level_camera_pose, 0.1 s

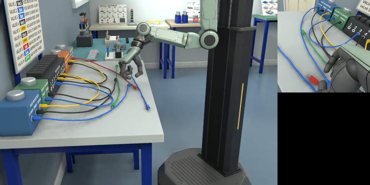R -34 460 1441, 19 96 -19, -86 8 -50, 12, tips 22 35 129, 23 78 130, 8 53 89, -13 49 79. Base. Camera 1357, 0 35 94, 100 1 0
R491615610519596481414508450012t500500500i500500500m500500500r500500500 B500500500

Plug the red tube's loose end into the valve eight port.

R492615610519596481414507450012
